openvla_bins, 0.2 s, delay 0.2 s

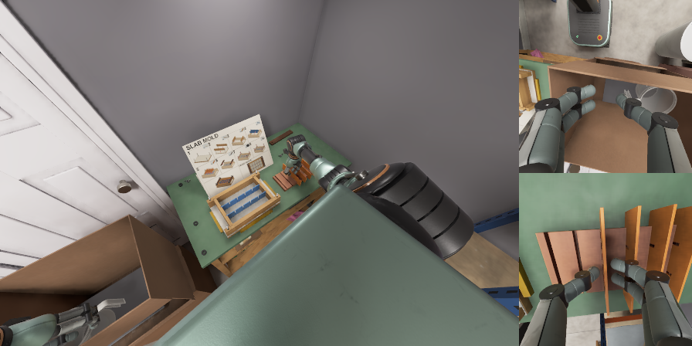R 184 -4 982, 7 56 83, 82 -51 27, 15, tips 0 -17 145, 12 15 146, -12 15 146. L -420 365 407, 10 53 84, -76 59 -28, 28, tips 0 23 145, 12 -22 146, -12 -22 146. Base. Camera 1687, 0 -60 -80

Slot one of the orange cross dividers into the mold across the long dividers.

128 128 128 128 128 128 8 128 130 128 128 127 128 128 126 128 128 128 128 128 128 128 56 128 128 128 128 128 128 128 128 128 128 128 128
